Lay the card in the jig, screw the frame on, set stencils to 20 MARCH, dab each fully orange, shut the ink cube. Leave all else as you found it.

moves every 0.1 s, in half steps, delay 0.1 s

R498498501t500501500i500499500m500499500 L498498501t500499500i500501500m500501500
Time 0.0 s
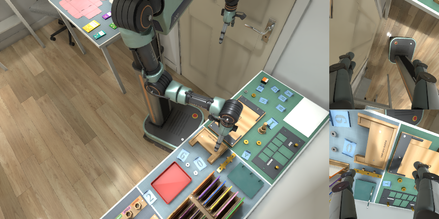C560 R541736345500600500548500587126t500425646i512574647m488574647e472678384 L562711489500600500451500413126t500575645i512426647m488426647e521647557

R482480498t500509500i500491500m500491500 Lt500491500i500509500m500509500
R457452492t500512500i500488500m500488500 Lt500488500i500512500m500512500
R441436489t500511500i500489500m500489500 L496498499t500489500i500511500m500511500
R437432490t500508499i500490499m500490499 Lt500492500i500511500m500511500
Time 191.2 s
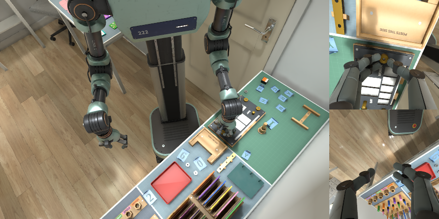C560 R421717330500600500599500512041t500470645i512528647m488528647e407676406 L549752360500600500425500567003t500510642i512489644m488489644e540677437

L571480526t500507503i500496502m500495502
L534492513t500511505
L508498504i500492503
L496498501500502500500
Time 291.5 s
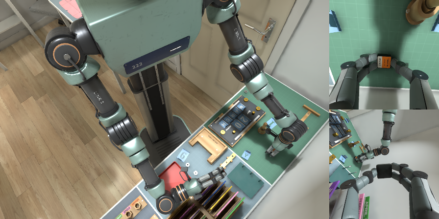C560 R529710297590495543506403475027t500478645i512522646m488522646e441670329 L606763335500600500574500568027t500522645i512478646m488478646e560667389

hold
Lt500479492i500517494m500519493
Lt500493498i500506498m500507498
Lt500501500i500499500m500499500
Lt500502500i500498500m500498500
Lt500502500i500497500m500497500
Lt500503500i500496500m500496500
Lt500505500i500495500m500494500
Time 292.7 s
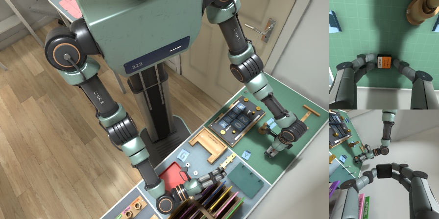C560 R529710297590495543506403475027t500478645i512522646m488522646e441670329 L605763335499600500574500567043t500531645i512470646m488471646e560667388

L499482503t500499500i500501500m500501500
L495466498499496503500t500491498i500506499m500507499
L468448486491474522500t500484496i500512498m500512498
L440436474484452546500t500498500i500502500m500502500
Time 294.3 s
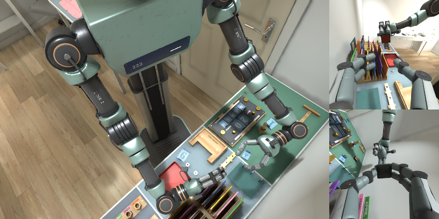C560 R529710297590495543506403475027t500478645i512522646m488522646e441670329 L551713308411509455455482587040t500530646i512472646m488471646e559667387

L435478472507498525500
L448492478503500508500
R499498503 L471496489
L490498497500500500500
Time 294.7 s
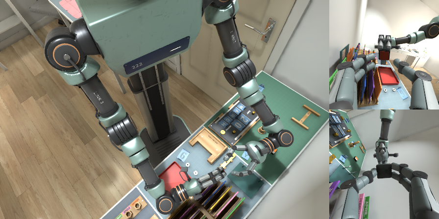C560 R529710297590495543506403475027t500478645i512522646m488522646e441670329 L540710303410500455457474586040t500530646i512472646m488471646e553669385

L499500503
hold
hold
hold
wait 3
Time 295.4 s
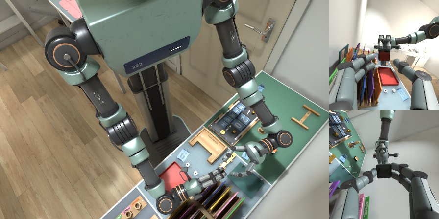C560 R529710297590495543506403475027t500478645i512522646m488522646e441670329 L540710303411500455457474586040t500530646i512472646m488471646e553669385

L483498493
L468498488
L466496487
L471496489499500498500
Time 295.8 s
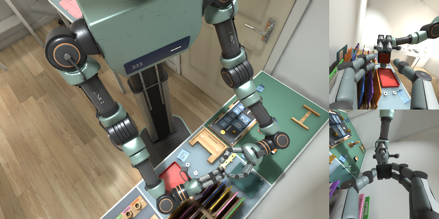C560 R529710297590495543506403475027t500478645i512522646m488522646e441670329 L535710300411500455457474586040t500530646i512472646m488471646e550670384

L483498493
hold
hold
hold
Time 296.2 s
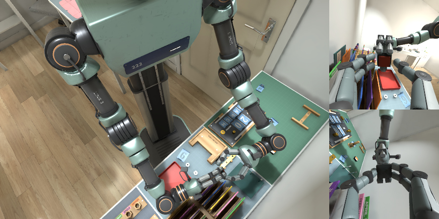C560 R529710297590495543506403475027t500478645i512522646m488522646e441670329 L533710299411500455457475587040t500530646i512472646m488471646e548670384

hold
Lt500495500i500504500m500504500
hold
Lt500495500i500504500m500504500
Lt500495500i500504500m500504500
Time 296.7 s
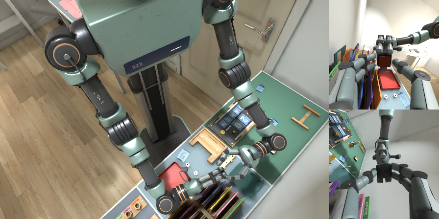C560 R529710297590495543506403475027t500478645i512522646m488522646e441670329 L533710299411500455457475587033t500526646i512475646m488474646e548670384

Lt500495500i500504500m500504500
Lt500495500i500504500m500504500
Lt500500499i500504500m500504500
Lt500498499i500501500m500500501
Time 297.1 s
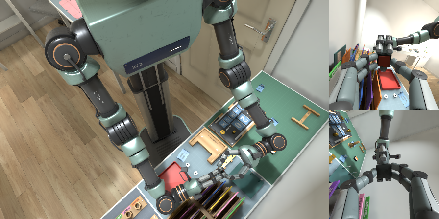C560 R529710297590495543506403475027t500478645i512522646m488522646e441670329 L533710299411500455457475587027t500523646i512478647m488478647e548670384

Lt500492498i500504499m500504499
Lt500486495i500508497m500508497
Lt500483494i500511496m500511496
Li500511496
Li500511496
Lm500511497
hold
Rt500522491i500482494m500482494
Rt500508498i500494499m500494499
Rt500499500i500501500m500501500
Rt500498500i500502500m500502500
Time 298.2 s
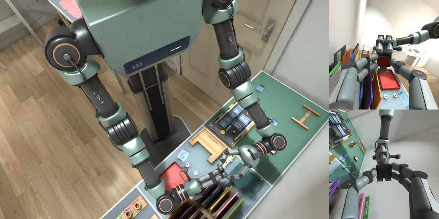C560 R529710297590495543506403475030t500476645i512524647m488524647e441670329 L533710299411500455457475587024t500521645i512479646m488479646e549670384

Rt500497500i500503500m500503500
Rt500496500i500504500m500504500
Rt500494500i500505500m500505500
Rt500496500
hold
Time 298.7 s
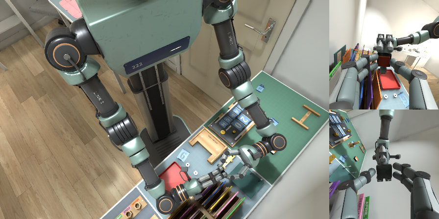C560 R529710297590495543506403475042t500470646i512529647m488529647e441670329 L533710299411500455457475587024t500521645i512479646m488479646e548670384

Rt500499500
R494498500 L501498504
R476498491 L519498512
R456500484499500503500 L538498523499500496500
R443502484492500513500 L545510531493502481500
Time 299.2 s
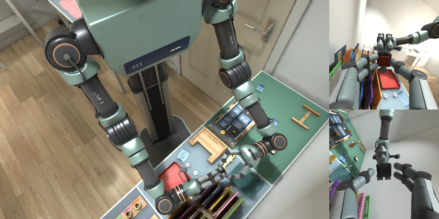C560 R526710295590495543506403476043t500469646i512530647m488529647e438670329 L536710301411501455457475587024t500520645i512479646m488479646e551669385

R439500489484500522500 L544524535488502466500
R437498495480500528500 L540528537485504457500
R423500493475498536500 L549536544483508445500
R409500489469496545500 L563546552481514434500
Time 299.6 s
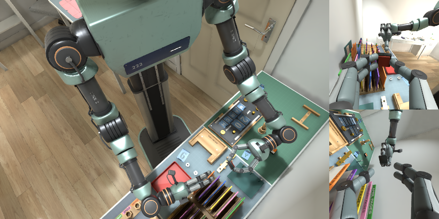C560 R512711293589517542524404487043t500469646i512530647m488529647e425675336 L546716308412521457455495589024t500520645i512479646m488479646e555670393

R402502486466496548500 L570552556479520429500
R399502484465496550500 L571552558479526427500
R400502486465494550500 L568552557484532429500
R402502487467492550500 L566552555487534432500
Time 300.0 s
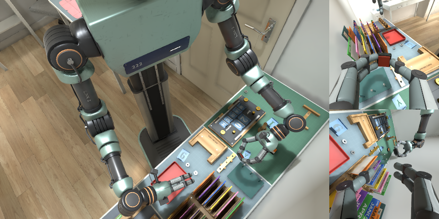C560 R490713289574558535558419512043t500469646i512530647m488530647e411676341 L562728321427558464477528593024t500520645i512479646m488479646e559670403

R402504487469492551500 L568554555490540434500
R402504487469492551500 L568552555494544434500
R405504489469490551500 L566552555499546437500
R405506489472490552500 L567556557502550438500
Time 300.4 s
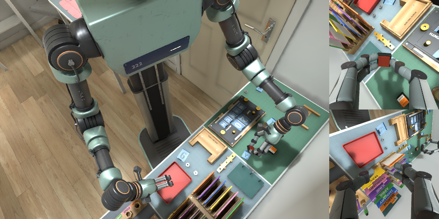C560 R468715286543588520582452532043t500469646i512530647m488530647e404675343 L578741333455586478523535591024t500520645i512479646m488479646e559670409

R414506490476492547500 L563554554507550442500
R425506492478492541500 L560552551511550447500t500485495m500512496
R438506492483492536500 L551552544515544457500
R454504495486494528500 L536548532512532468500
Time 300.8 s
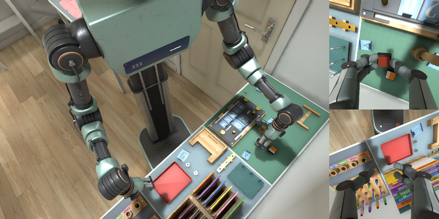C560 R450716283511599505590488543043t500469646i512530647m488530647e404676347 L593753345488599495565512575024t500520645i512479646m488479646e556672409

R472502499491496518500 L521544518508518480500
R490500501 L507534508504506492500
L499520503
hold
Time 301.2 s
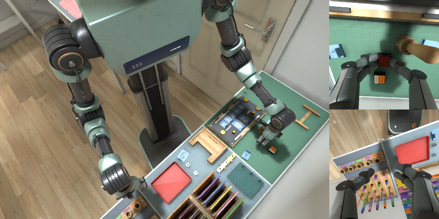C560 R445717282500600500589500545043t500469646i512530647m488530647e405676349 L597762348499600501574500567024t500520645i512479646m488479646e554672406

hold
hold
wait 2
R500500500
hold
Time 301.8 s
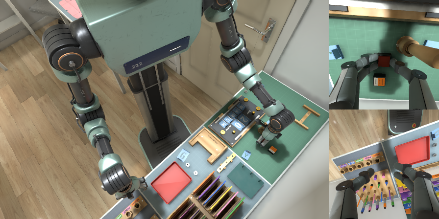C560 R445717282500600500589500545043t500469646i512530647m488530647e405676349 L597763348499600501574500568024t500521645i512479646m488479646e554672406

R501500502
hold
hold
Lt500487496i500509498m500510497
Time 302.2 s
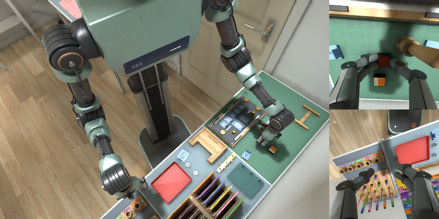C560 R445717282500600500589500545043t500469646i512530647m488530647e406676349 L597763348499600501574500568027t500522646i512478646m488478646e554672406

Lt500495499i500504499m500504499
Lt500501500i500499500m500499500
Lt500502500i500498500m500498500
Lt500503500i500497500m500497500
Lt500503500i500496500m500496500
Lt500503500
Lt500503499i500498500
R498498501
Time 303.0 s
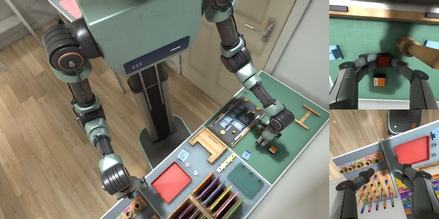C560 R445717282500600500589500545043t500469646i512530647m488530647e406676349 L597763348499600501574500568035t500526646i512474646m488474646e554672406

hold
Lt500501500
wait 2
L499480503
L502462506t500493498i500506499m500506499
L512448528499498498500t500497500i500503500m500503500
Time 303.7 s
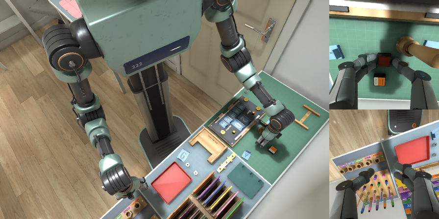C560 R445717282500600500589500545043t500469646i512530647m488530647e406676349 L597760348500600501574500568036t500527645i512474646m488474646e554672409

L521442548t500492498i500506499m500506499
L519440555498498501500t500484495i500513496m500513496
L510442547498500501500t500498500i500502500m500502500
L502450537500502500500t500506502i500496501m500496501
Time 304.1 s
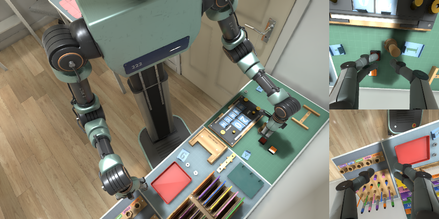C560 R445717282500600500589500545043t500469646i512530647m488530647e406676349 L601748357500600500573500569014t500515642i512484644m488484644e560669424

L497460529501504502500
L497476516
L498490505t500502501i500498501m500498501
hold
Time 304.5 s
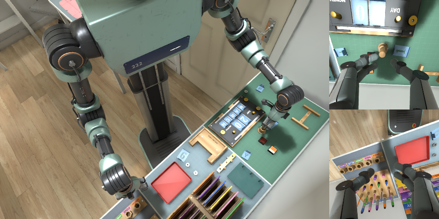C560 R445717282500600500589500545043t500469646i512530647m488530647e406676349 L601741362500600500574500567029t500524645i512478646m488478646e562666430

hold
hold
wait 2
L490518508495500493500
L483538512491500486500
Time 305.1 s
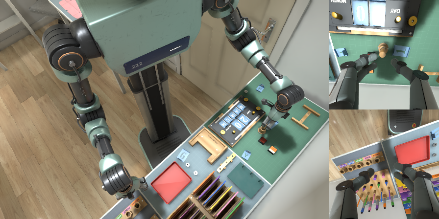C560 R445717282500600500589500545043t500469646i512530647m488530647e406676349 L600744363503600498574499567030t500524646i512477647m488477647e561666431

L484544510
L492536503
L498522501499500498500
hold
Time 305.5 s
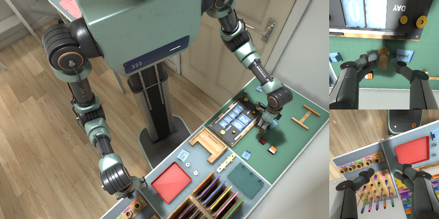C560 R445717282500600500589500545043t500469646i512530647m488530647e406676349 L598751363506600496574498567030t500524646i512477647m488477647e556669431

hold
hold
hold
L498498501
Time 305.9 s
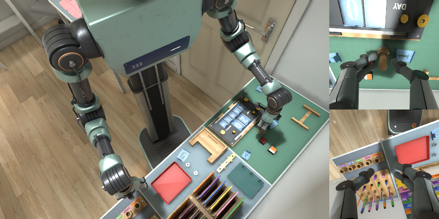C560 R445717282500600500589500545043t500469646i512530647m488530647e406676349 L599751363506600496574498567030t500524646i512477647m488477647e556669431

Lt500495500i500505500m500505500
hold
Lt500495500i500505500m500506500
Lt500495500i500505500m500506500
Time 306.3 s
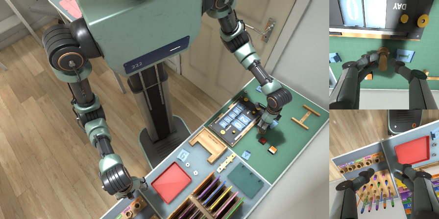C560 R445717282500600500589500545043t500469646i512530647m488530647e406676349 L599751363506600496574498567021t500520646i512481647m488481647e556669431

Lt500495500i500505500m500506500
Lt500495500i500505500m500506500
Lt500495500i500506500m500506500
Lt500495500i500506500m500506500
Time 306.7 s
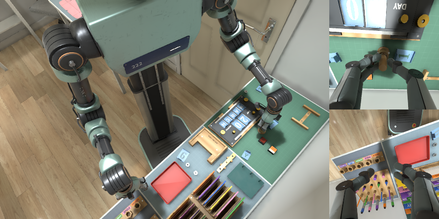C560 R445717282500600500589500545043t500469646i512530647m488530647e406676349 L599751363506600496574498567010t500514646i512487647m488488647e556669431

Lt500499499i500501499m500502499
Lt500493496i500505497m500505497
Lt500486493i500509495m500510495
Lt500482492i500513495m500513495
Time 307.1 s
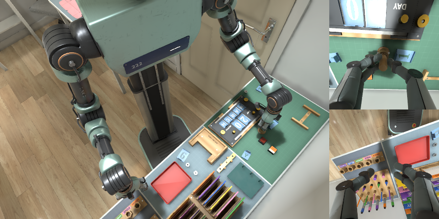C560 R445717282500600500589500545043t500469646i512530647m488530647e406676349 L599751363506600496574498567006t500513645i512488646m488490646e556669431

L498490501t500484493i500513495m500512495
L499478503
L497464503i500514494
L495454504
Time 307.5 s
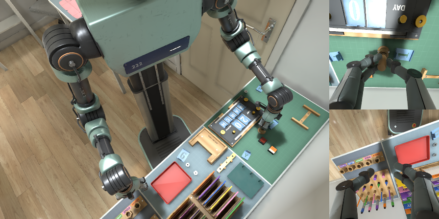C560 R445717282500600500589500545043t500469646i512530647m488530647e406676349 L598745363506600496574498567005t500511644i512488646m488491646e557667433

L498460482501500504500
L501478442505500507500
L502494421506500506500
L499500424506500506500
